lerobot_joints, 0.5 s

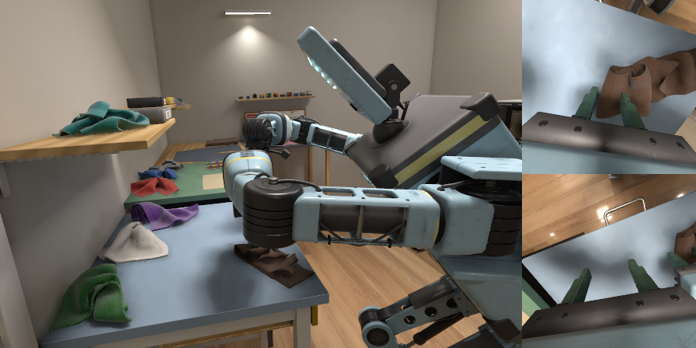R joints 142 41 -89 108 -77 97 -121, 500 -174 854, 1 -1 -100, -17 99 -1, 67. L joints 132 9 -89 88 95 -99 96, 507 3 781, -4 13 -99, -27 95 14, 40. Torso joints 218. Base. Camera 394 734 1162, 11 -96 -25, -99 -10 -5
{"right_j1.pos": 142.4, "right_j2.pos": 40.6, "right_j3.pos": -88.9, "right_j4.pos": 108.4, "right_j5.pos": -76.9, "right_j6.pos": 96.6, "right_j7.pos": -121.2, "right_grip.pos": 61, "left_j1.pos": 132.2, "left_j2.pos": 8.6, "left_j3.pos": -89.4, "left_j4.pos": 88.3, "left_j5.pos": 94.6, "left_j6.pos": -99.2, "left_j7.pos": 95.6, "left_grip.pos": 37, "t1.pos": 218.3, "forward.pos": 0.0, "left.pos": 0.0, "turn_left.pos": 0.0}

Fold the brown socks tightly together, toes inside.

{"right_j1.pos": 142.4, "right_j2.pos": 40.6, "right_j3.pos": -88.9, "right_j4.pos": 108.4, "right_j5.pos": -76.9, "right_j6.pos": 96.6, "right_j7.pos": -121.2, "right_grip.pos": 61, "left_j1.pos": 132.0, "left_j2.pos": 9.5, "left_j3.pos": -89.3, "left_j4.pos": 89.5, "left_j5.pos": 94.5, "left_j6.pos": -98.9, "left_j7.pos": 95.9, "left_grip.pos": 18, "t1.pos": 218.1, "forward.pos": 0.0, "left.pos": 0.0, "turn_left.pos": 0.0}
